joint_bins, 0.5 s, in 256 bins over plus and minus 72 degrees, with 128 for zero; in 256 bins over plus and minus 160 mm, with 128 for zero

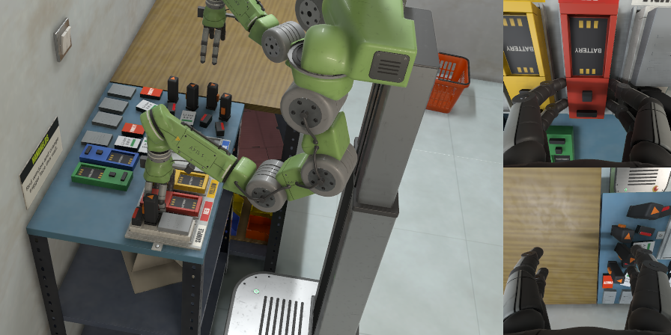R joints 40 -18 96 34 121 147 -9, 401 -466 166, 0 0 -100, 0 100 0, 126, tips 18 -74 147, 18 74 147, -18 74 147, -18 -74 147. L joints -16 -21 55 75 54 -140 -21, 432 95 32, 0 0 -100, 1 100 0, 60, tips 18 38 146, 18 -38 146, -18 -38 146, -18 38 146. Torso joints 759. Base. Camera 127 1242 1226, 5 -74 -67, -99 -14 9

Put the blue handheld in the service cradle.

128 128 128 128 128 128 128 255 128 128 128 128 128 128 128 128 128 128 128 128 126 133 136 119 134 120 136 139 128 131 128 128 125 128 128 125 128 128 131 128 128 128 128 128
